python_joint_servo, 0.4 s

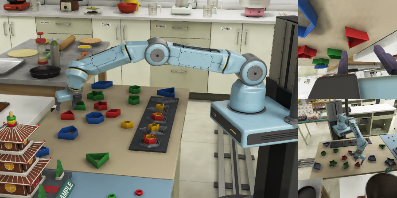R joints 9 73 -4 38 -42 70 -126, 788 -205 858, 12 -42 -90, 96 29 0, 60. Torso joints 512. Base. Camera 919 1495 1527, -25 -90 -36, -96 27 0
arm.servo_j([0.155, 1.266, -0.069, 0.667, -0.732, 1.219, -2.194])
arm.gripper.move(0.060)
torso.move(0.512)
base.move(0.000, 0.000, 0.000)

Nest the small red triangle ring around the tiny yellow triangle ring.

arm.servo_j([0.147, 1.293, -0.080, 0.636, -0.732, 1.245, -2.165])
